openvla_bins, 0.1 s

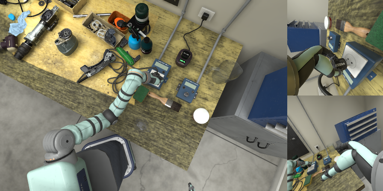R 138 373 701, -32 -80 51, 94 -35 3, 81, tips 13 -10 103, 18 89 104, 3 90 105. L 71 -109 1020, 19 -44 88, -89 -46 -4, 31, tips 9 -16 104, 17 -59 105, 4 -60 105. Camera 1098, 0 -17 -99

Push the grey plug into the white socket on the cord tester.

128 128 128 128 128 128 255 128 128 128 128 128 128 128 128 128 128 128 128 124 128 121 49 128 128 128 128 128 128 128 128 128
